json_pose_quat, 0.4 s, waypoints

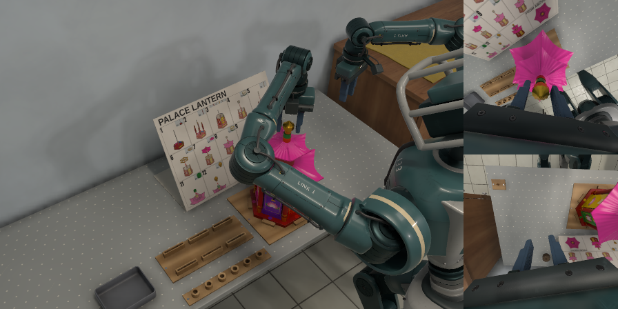R 441 -200 276, 0 0 -100, -11 99 0, 32. L 438 71 304, 0 1 -100, -76 -65 0, 40. Base. Camera -202 918 1175, 52 -52 -68, -69 -72 2
{"right": {"position": [0.441, -0.200, 0.276], "rotation": [0.000, 0.055, -0.998, 0.002], "gripper": 0.032}, "left": {"position": [0.438, 0.071, 0.304], "rotation": [0.003, -0.908, 0.419, 0.001], "gripper": 0.040}, "base": [0.000, 0.000, 0.000]}

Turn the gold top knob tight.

{"right": {"position": [0.441, -0.199, 0.276]}, "left": {"rotation": [0.003, -0.977, 0.213, 0.002]}}
